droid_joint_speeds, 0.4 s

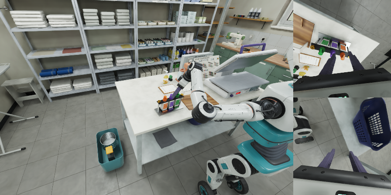R joints -43 19 23 130 -145 71 -72, 257 -361 726, 36 7 -93, 86 -41 30, 60. L joints 133 87 -113 110 -99 98 -120, 420 510 1074, 28 22 -94, -64 77 -1, 54. Torso joints 375. Base. Camera -244 915 1610, 76 -21 -61, -25 -97 3

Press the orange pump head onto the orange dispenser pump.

done
